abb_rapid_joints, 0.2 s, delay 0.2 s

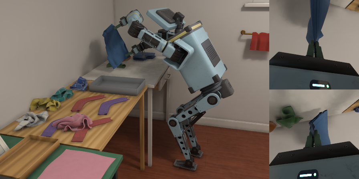R joints 128 18 -96 109 32 -76 89, 605 22 933, 84 20 -50, -24 97 0, 4. L joints 153 16 -91 82 60 -86 75, 675 77 1174, 85 15 -50, -17 98 1, 5. Torso joints 310. Base. Camera -512 2043 1489, 43 -83 -36, -89 -45 -2
T_ROB_R: MoveAbsJ [128.1,18.0,-96.3,109.3,32.0,-76.1,88.8], vmax, fine, tool0;
T_ROB_R: g_MoveTo 3.9;
T_ROB_L: MoveAbsJ [153.5,15.8,-91.2,82.0,59.8,-85.9,74.5], vmax, fine, tool0;
T_ROB_L: g_MoveTo 4.6;
Set_torso [309.9];
Set_base [0.0,0.0,0.0];

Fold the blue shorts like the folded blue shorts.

T_ROB_R: MoveAbsJ [128.1,18.0,-96.2,109.4,32.0,-76.0,88.8], vmax, fine, tool0;
T_ROB_R: g_MoveTo 0.0;
T_ROB_L: MoveAbsJ [153.5,15.9,-91.2,82.1,59.8,-85.9,74.5], vmax, fine, tool0;
T_ROB_L: g_MoveTo 0.0;
Set_base [-0.1,0.0,0.0];
